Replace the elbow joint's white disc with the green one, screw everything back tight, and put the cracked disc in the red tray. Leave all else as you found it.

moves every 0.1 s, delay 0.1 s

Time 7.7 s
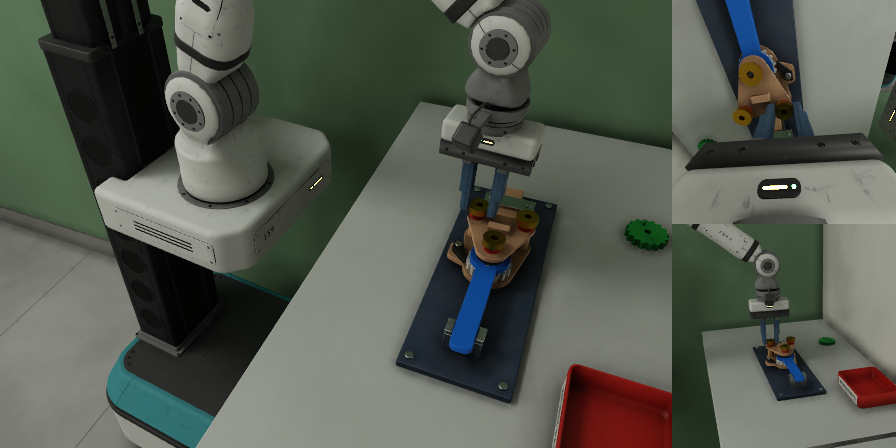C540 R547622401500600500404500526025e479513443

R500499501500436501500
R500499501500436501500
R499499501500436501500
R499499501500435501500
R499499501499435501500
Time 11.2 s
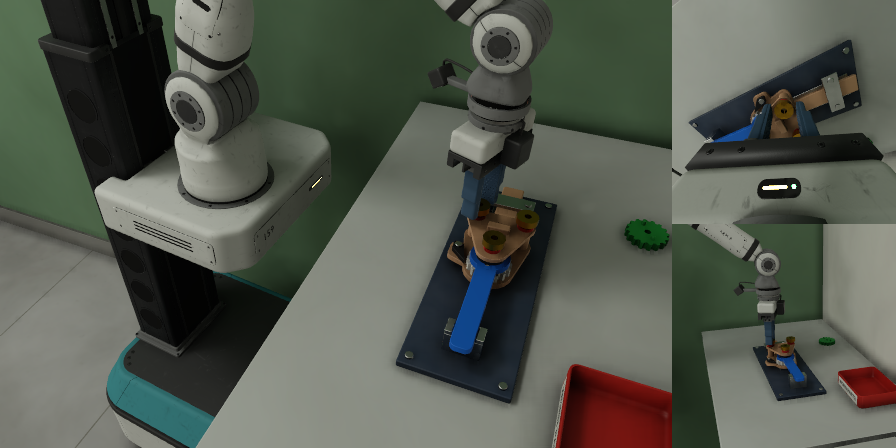C540 R547622402500600501575500566034e479513443

R500500500500563500500
R500500500500564500500
R500500500500565500500
R500500500500565500500
R500500500500565500500
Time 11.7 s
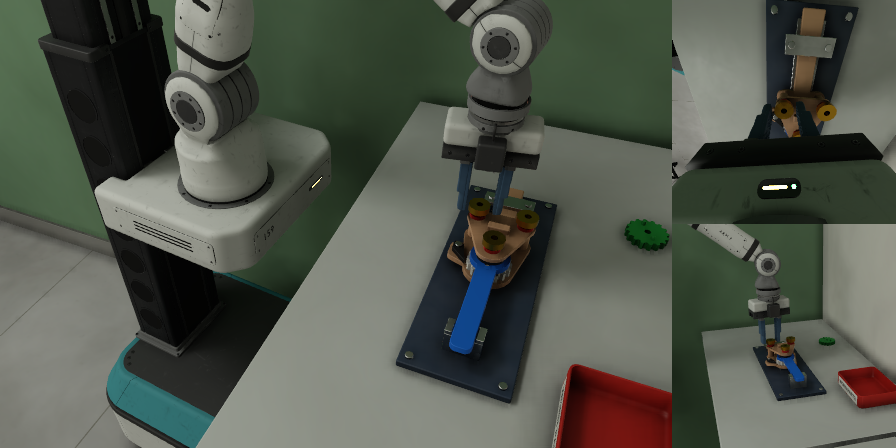C540 R547622402500600501593500464034e479513443

R500500500500564500500
R499500500500564500500
R499499500500564500500
R500499500500565500500
R500500500500565500500
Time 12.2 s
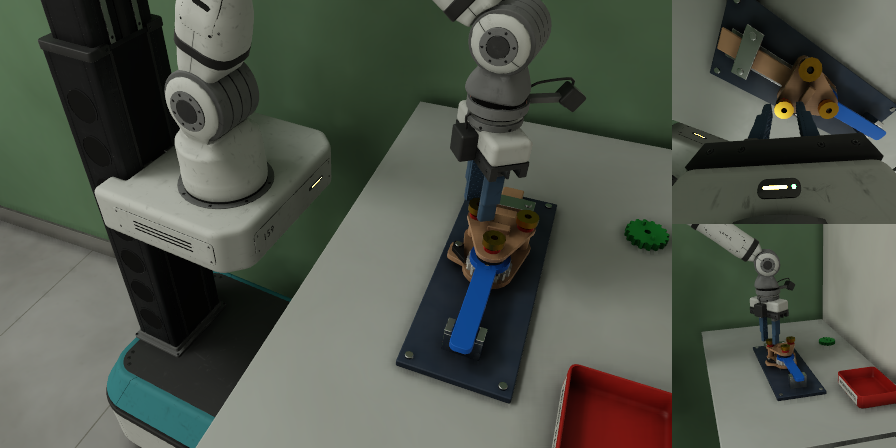C540 R547622402500600500497500400034e479513443

R500500501500564500500
R500500501500564500500
R500500500500565500500
R500500499500565500500
R500500500500564499500
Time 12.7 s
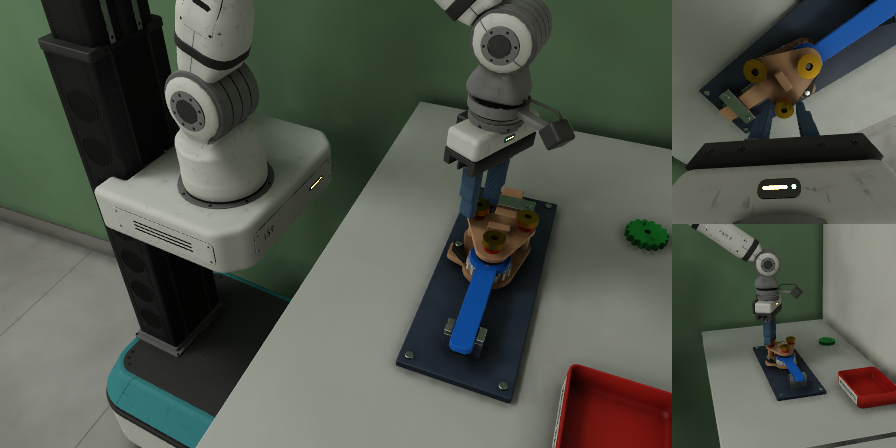C540 R547622402500600500414500449034e479513443

R500499500500564499500
R500500500500564500500
R500500500500565500500
R500500500500565500500
R500499500500564499500
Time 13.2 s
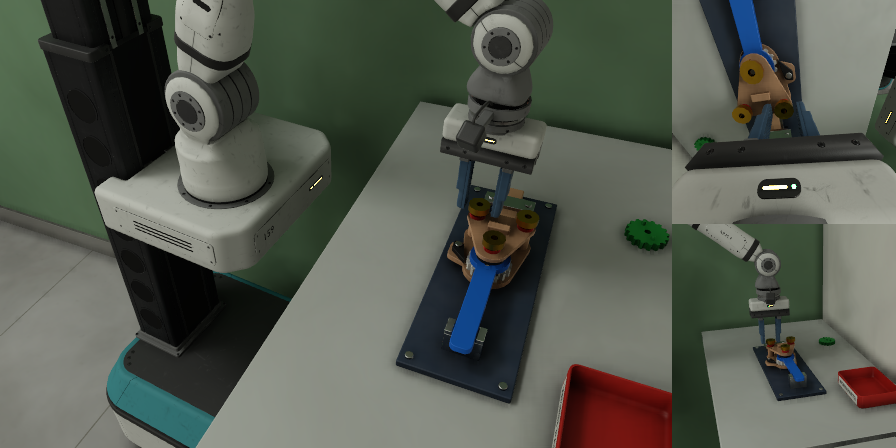C540 R547622402500600500423500564034e479513443

R500500500500564499500
R500500500500555500500
R500500500500539500500
R500500500500522500466
hold
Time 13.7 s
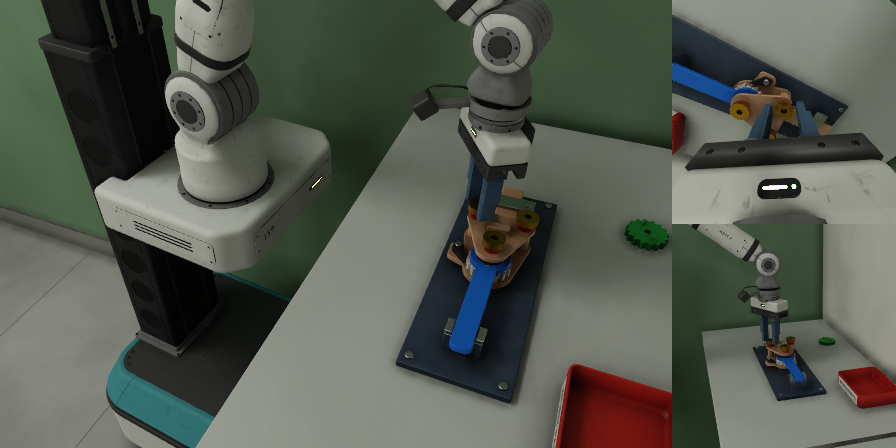C540 R547622402500600500493500600034e479513443

hold
hold
hold
hold
R500499500500487500500
R500499500500463500500
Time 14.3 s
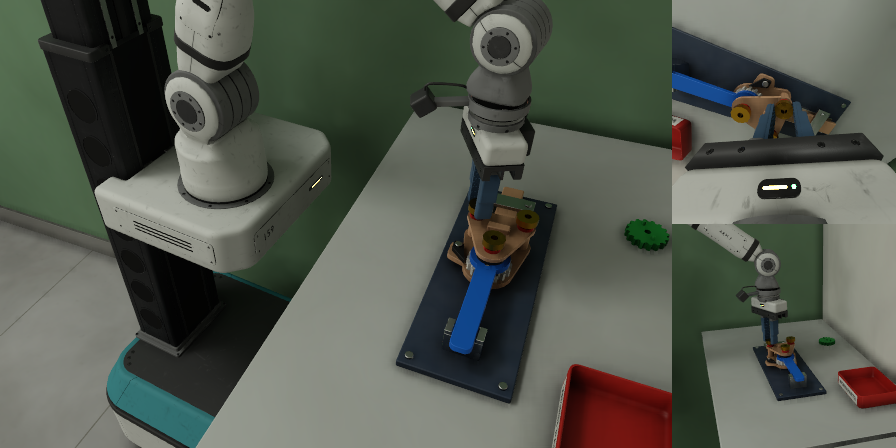C540 R547622402500600500495500600025e479513443

R500499501500444500500
R500499501500437500500
R500499501500436500500
R500499501500435500500
R500499501500435500500
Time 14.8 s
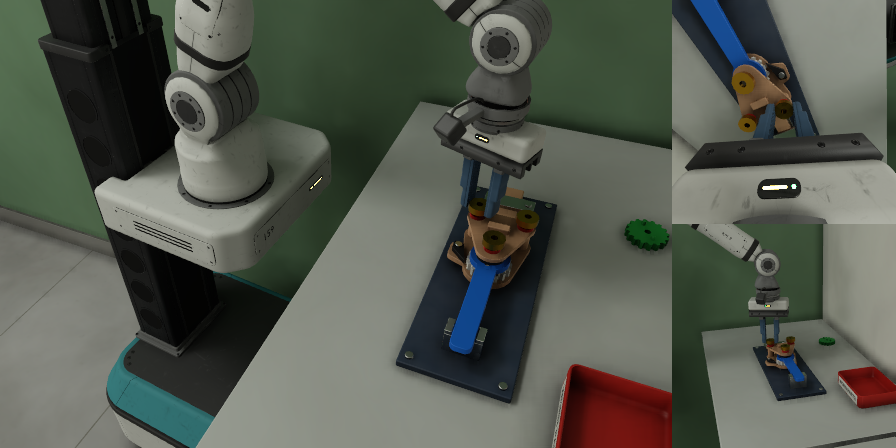C540 R547622402500600500414500551025e479513443

R500499501500435500500
R500499501500436500500
R500499501500436500500
R500499501500435500500
R500499501499435500500
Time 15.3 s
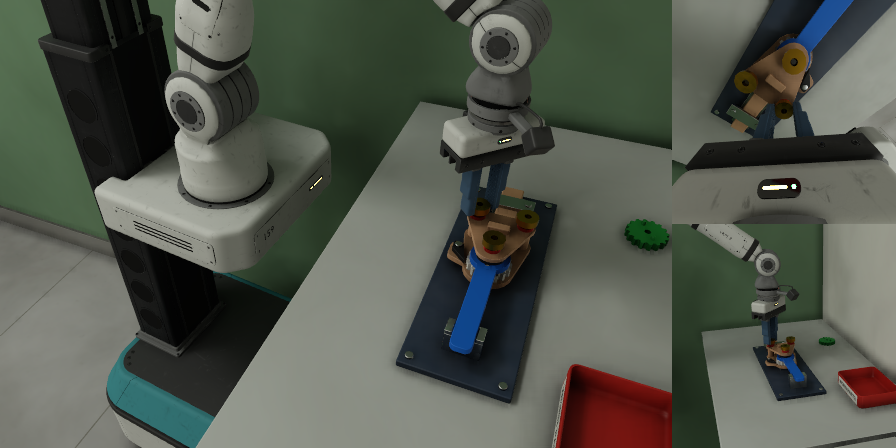C540 R547622402500600501417501445025e479513443

R500499501499436500500
R500499501499436500500
R500499501500435501500
R500499500500435501500
R500499500499435500500
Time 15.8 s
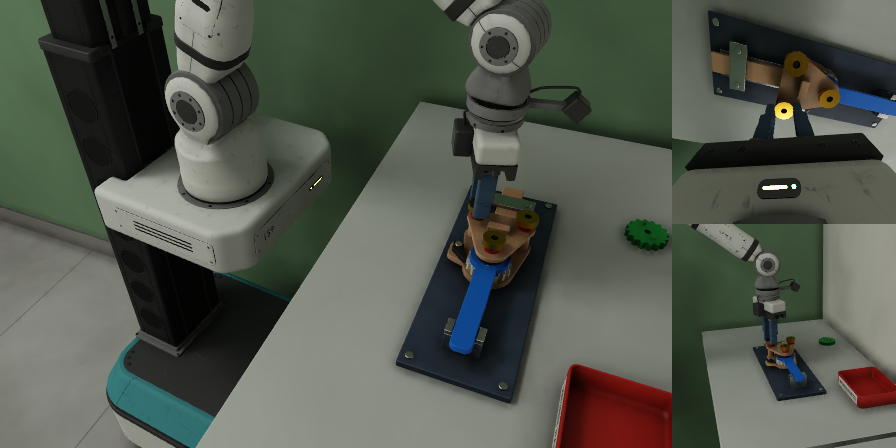C540 R547622402500600501502501400025e479513443

R500499500499436500500
R500499500499436500500
R500499500499436500500
R500499500500435500500
R500499500500435500500
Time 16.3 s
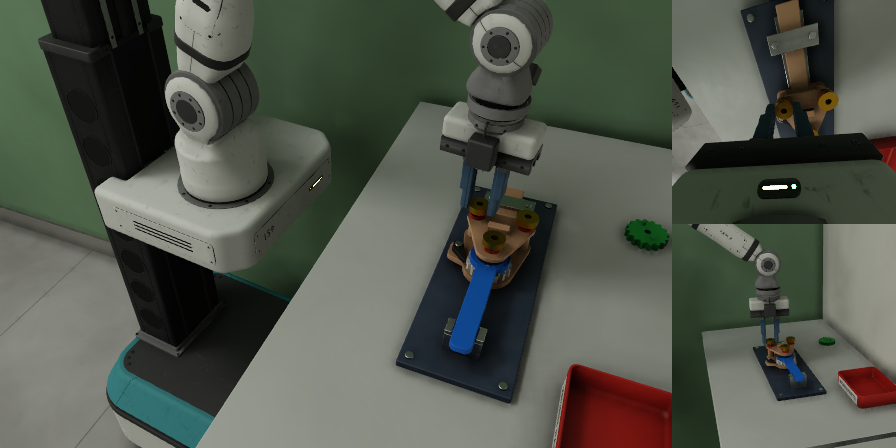C540 R547622402500600501591500458025e479513443

R500499500500435500500
R500499500500436500500
R500499500500445500500
R500499500500461500500
R500499500500478500500
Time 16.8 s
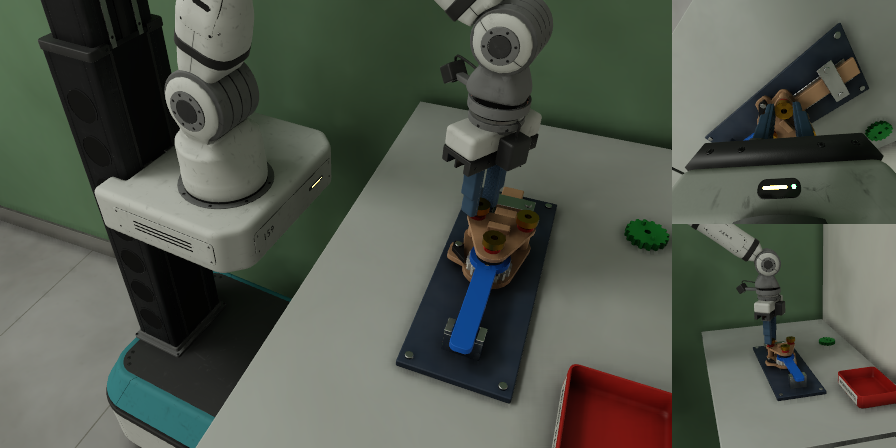C540 R547622402500600501576500565025e479513443

hold
hold
hold
R500499500500500500510
R500499500500500500509
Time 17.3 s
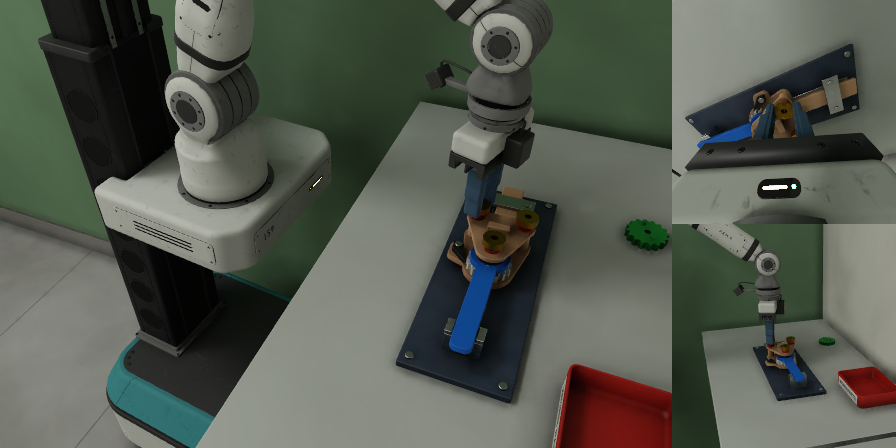C540 R547621402500600501567500575025e479513443

hold
hold
R500500500500513500500
R500500501500537500500
R500500501500556500500
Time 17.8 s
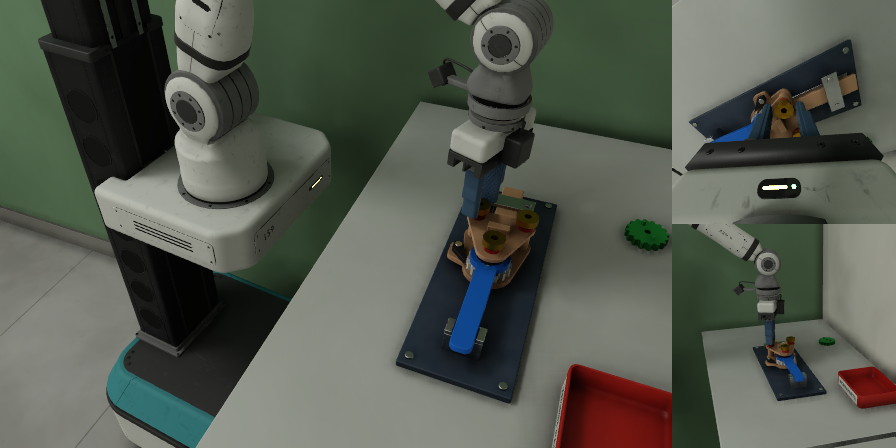C540 R547621402500600501575500566034e479513443

R499500500500564500500
R499500500500565500500
R500500500500564500500
R500500500500564500500
R500500500500564500500
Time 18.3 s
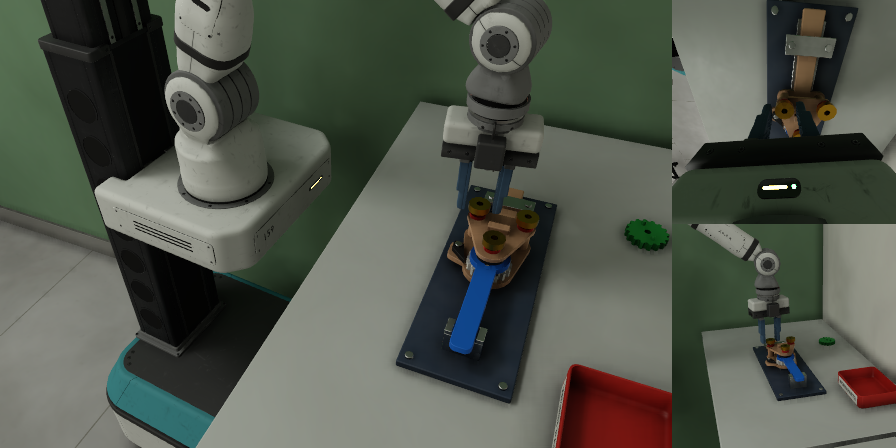C540 R547621402500600500589500454034e479513443

R500500500500565500500
R500500500500565500500
R500500500500565500500
R500500500500564500500
R500500500500564500500
